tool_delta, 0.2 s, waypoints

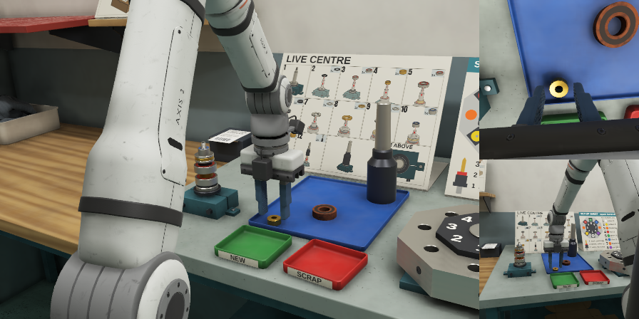R 40 414 897, 0 100 0, 83 0 -55, 38. Base. Camera 446, -2 32 95, 100 6 0

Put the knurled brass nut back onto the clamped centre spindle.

R499500512500500500500
